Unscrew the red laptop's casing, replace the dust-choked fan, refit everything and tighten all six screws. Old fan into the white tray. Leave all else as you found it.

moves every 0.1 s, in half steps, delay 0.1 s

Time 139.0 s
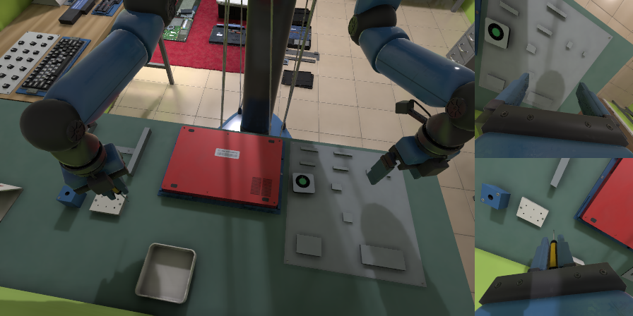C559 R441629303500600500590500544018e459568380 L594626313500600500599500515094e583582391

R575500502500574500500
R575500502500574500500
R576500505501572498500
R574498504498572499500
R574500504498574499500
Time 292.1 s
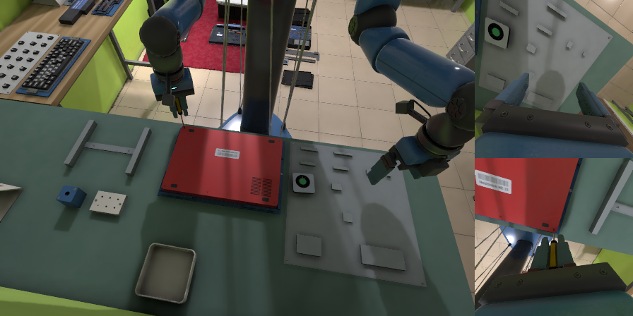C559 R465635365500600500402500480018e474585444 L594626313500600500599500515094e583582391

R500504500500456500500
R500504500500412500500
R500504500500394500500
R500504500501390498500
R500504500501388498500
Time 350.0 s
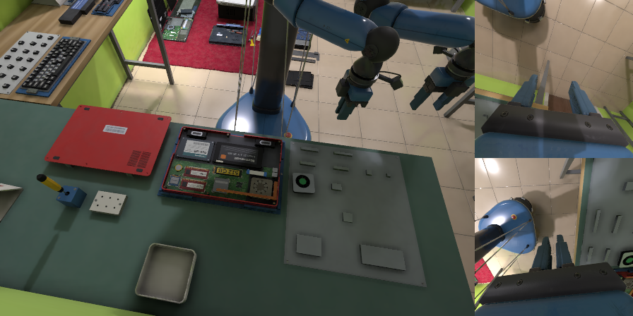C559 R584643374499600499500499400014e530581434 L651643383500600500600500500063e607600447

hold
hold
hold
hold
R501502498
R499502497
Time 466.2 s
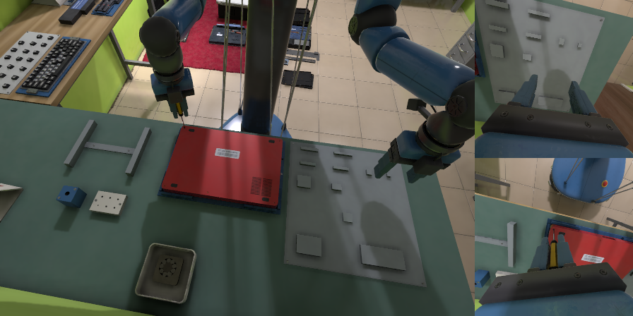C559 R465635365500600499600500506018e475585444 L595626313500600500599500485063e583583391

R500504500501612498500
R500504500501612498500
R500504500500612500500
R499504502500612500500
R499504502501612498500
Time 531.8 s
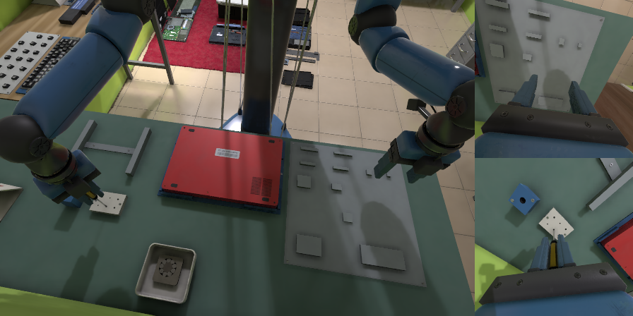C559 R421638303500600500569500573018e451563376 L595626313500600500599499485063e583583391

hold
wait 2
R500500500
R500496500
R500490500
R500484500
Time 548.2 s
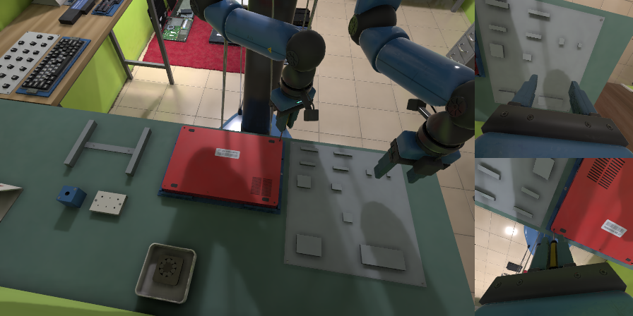C559 R537634355500600500411500455018e486584416 L595626313500600500599500485063e583583391

R500502500500546500500
R500504500500588500500
R500504500500606500500
R500504500500610500500
R500504500500610500500
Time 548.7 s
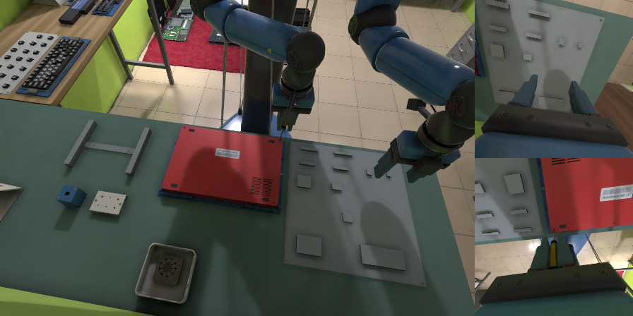C559 R537634354500600500404500529018e486583416 L595626313500600500599499485063e583582391

R499504502500608500500
R499504502500610500500
R500504500500610500500
R500504500500610500500
R502504501500610500500
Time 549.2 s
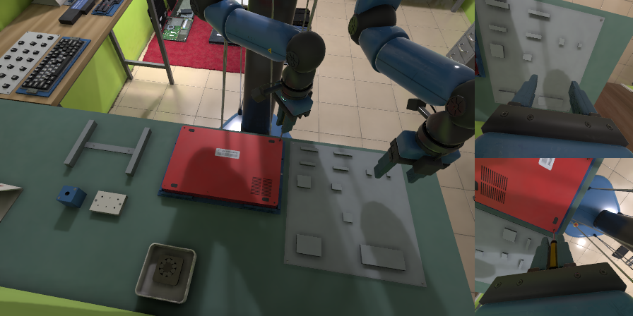C559 R537634354500600499476501597018e486583416 L595626313500600500599499485063e583583391

R502504501501610498500
R500504500501610498500
R500504500501610498500
R499504502500610500500
R499504502500610500500
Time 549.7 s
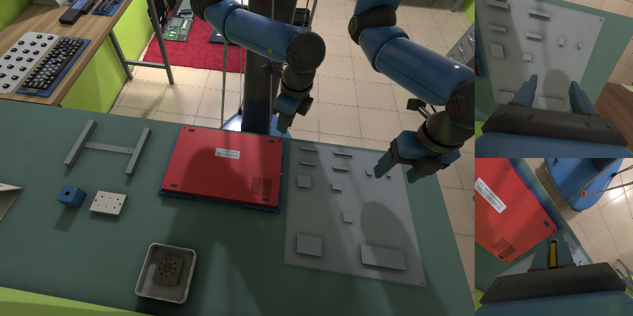C559 R537634354500600500565500576018e486583416 L595626313500600500599499485063e583583391

R500504500500610500500
R500504500501610498500
R500504500501610498500
R499504502501610498500
R501504503500610500500
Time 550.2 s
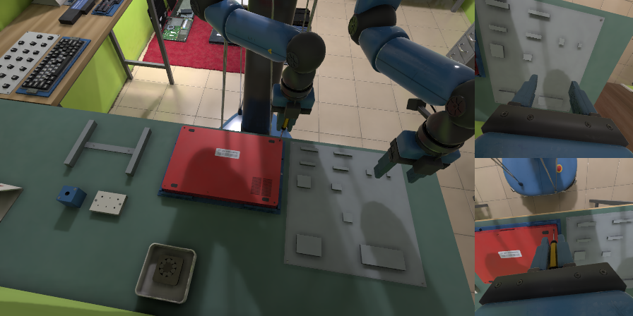C559 R537634354500600500596500473018e486583415 L595626313500600500599499485063e583583391

R502504501500610500500
R502504501500610500500
R500504500499610497500
R499504502499610497500
R500504500500610500500
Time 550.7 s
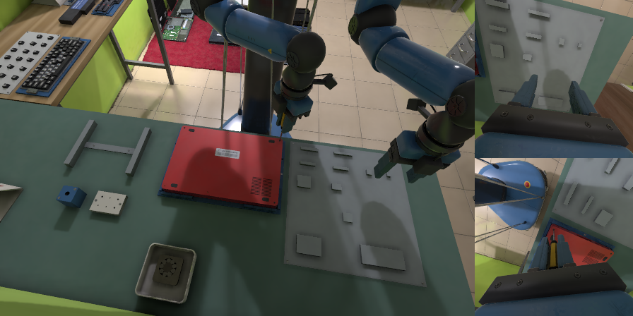C559 R537634354500600500535500406018e487583416 L595626313500600500599499485063e583583391

R502504501500610500500
R502504501500610500500
R499504502498602499500
R499504502498562499500
R500504500500522500500
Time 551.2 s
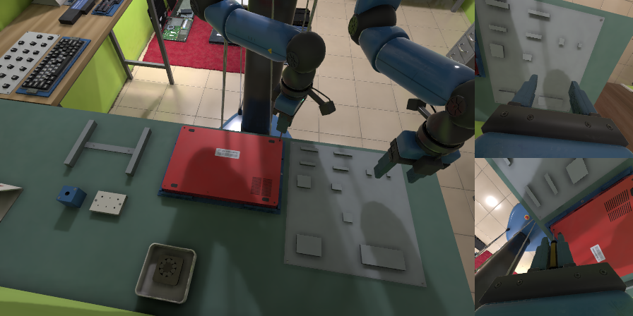C559 R537634354500600499442499419018e486583416 L595626313500600500599499485063e583583391

hold
hold
R500498500
R500494500501492498500
R500494500500454500500
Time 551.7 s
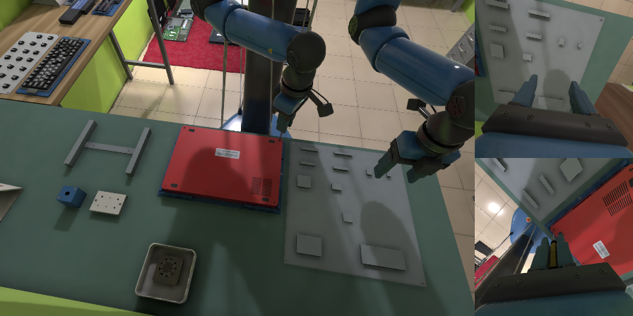C559 R537634354500600500440500420018e486583416 L595626313500600500599500485063e583583391

R500498500500412500500
R502500501500394500500
R500500500500392500500
R500498500500392500500
R500498500500392500500
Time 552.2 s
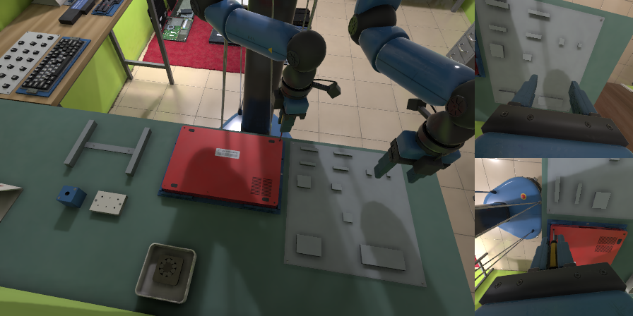C559 R537634354500600500530500405018e486583416 L595626313500600500599499485063e583583391

R500500500500390500500
R500500500500390500500
R499500502502392501500
R499500502502392501500
R500500500500392500500
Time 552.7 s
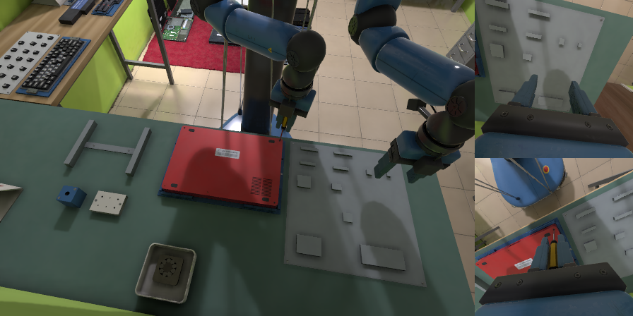C559 R537634354500600500598500478018e486583416 L595626313500600500599499485063e583583391

R501498498500390500500
R500498500500390500500
R500500500500392500500
R500500500500390500500
R500500500500390500500
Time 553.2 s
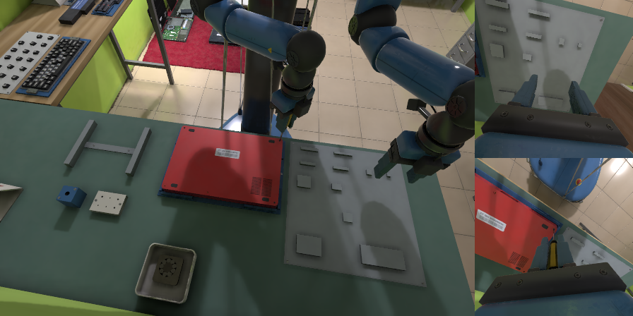C559 R537634354500600500575500566018e486583416 L595626313500600500599499485063e583583391

R501498503500392500500
R499500502500392500500
R500500500500390500500
R500500500500390500500
R500498500500390500500
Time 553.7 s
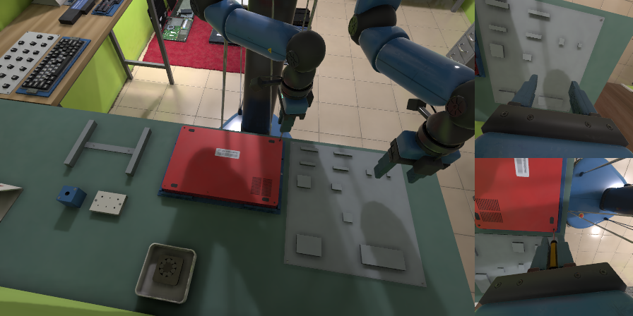C559 R537634354500600500481500598018e486583416 L595626313500600500599499485063e583583391

R499498502500392500500
R500500500500392500500
R500500500500390500500
R500500500500390500500
R500500500500392500500
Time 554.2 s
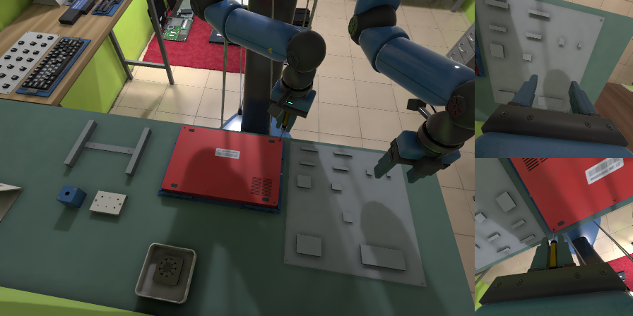C559 R537634354500600500403500523018e486583416 L595626313500600500599499485063e583583391

R500500500500392500500
R499500502500398500500
R499504502500436500500
R500506500500486500500
R500504500500544500500
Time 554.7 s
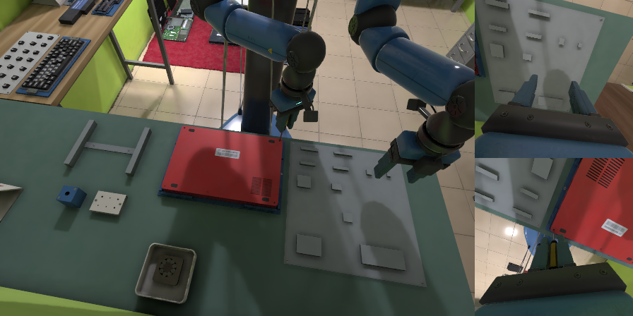C559 R537634354500600500410500457018e487583416 L595626313500600500599499485063e583582391

R500504500498588499500
R500504500498606499500
R500504500500610500500
R500504500500612500500
R500504500500612500500
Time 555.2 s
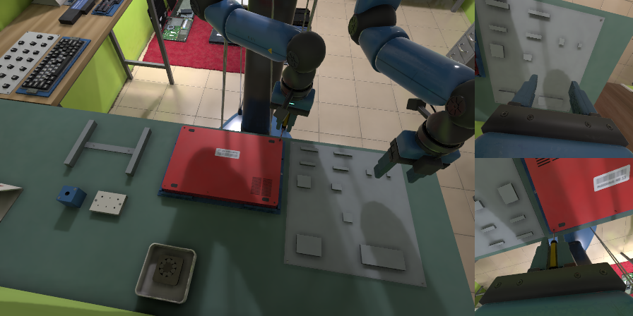C559 R537634354500600500412500547018e486583416 L595626313500600500599499485063e583583391

R500504500500612500500
R500504500500612500500
R500504500498612499500
R500504500498612499500
R500504500501612498500
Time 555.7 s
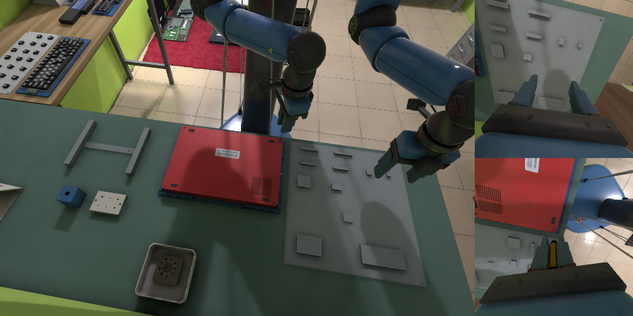C559 R537635354499600499497501600018e486583416 L595626314500600500599499485063e583583391

R500504500501610498500
R500504500500612500500
R500504500500612500500
R500504500500612500500
R500504500500612500500
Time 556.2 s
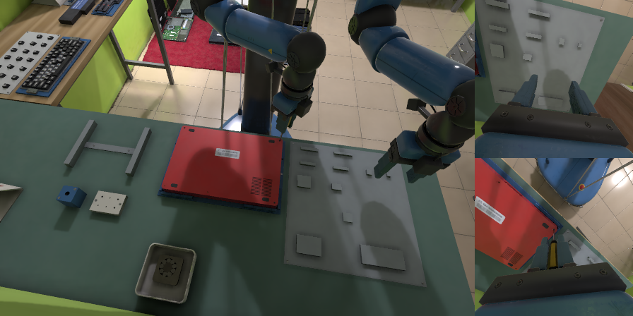C559 R537635354499600500585501553018e487583415 L595626313500600500599499485063e583583391

R500504500498612499500
R500504500499612497500
R500504500499612497500
R500504500500610500500
R500504500500610500500
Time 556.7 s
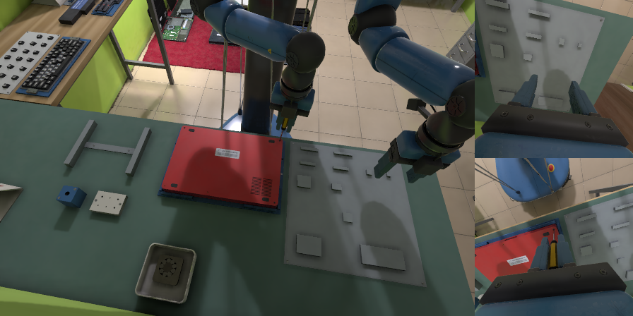C559 R537635354500600500589500454018e487583415 L595626313500600500599499485063e583583391

R499504502501612498500
R499504502499612497500
R501504503500612500500
R502504501500612500500
R502504501501610498500
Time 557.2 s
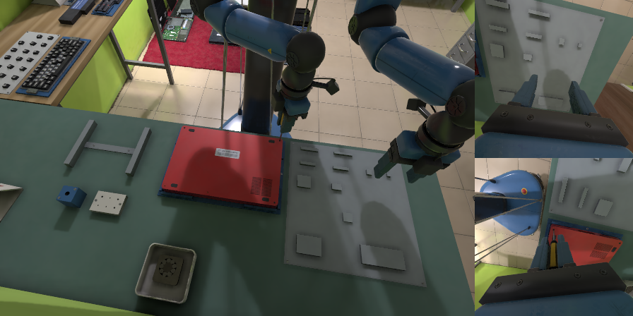C559 R537635354499600500504500400018e487583416 L595626313500600500599499485063e583583391

R500504500501610498500
R499504502500604500500
R499504502500566500500
R499504502500524500500
hold
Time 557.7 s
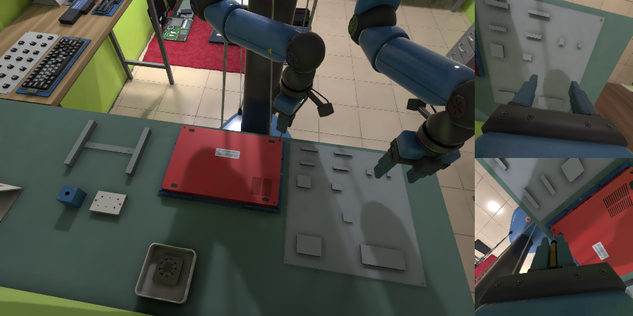C559 R537635354500600500440500420018e486583416 L595626313500600500599499485063e583583391

hold
R500498500
R499494502500494500500
R500494500500456500500
R500498500500414500500
R500500500500394500500
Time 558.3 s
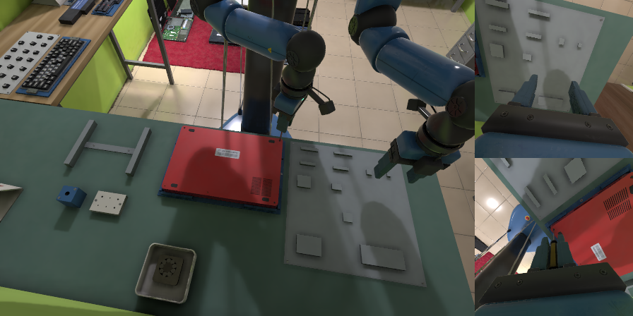C559 R537634354500600500451500413018e486584416 L595626313500600500599500485063e583583391

R500500500500390500500
R500498500500392500500
R500498500500392500500
R500500500502390501500
R500500500502390501500
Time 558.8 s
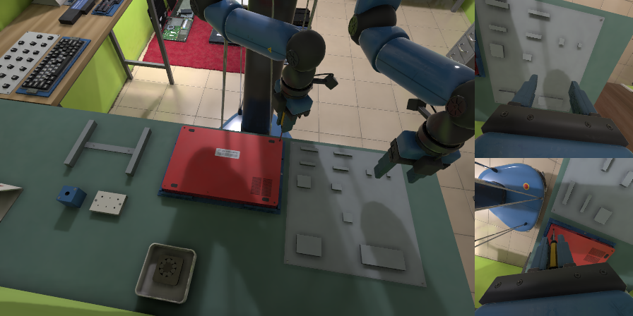C559 R537634354500600499549499413018e486584416 L595626313500600500599499485063e583583391

R500500500500392500500
R500500500500392500500
R502500501500390500500
R502498501500390500500
R499498502500392500500
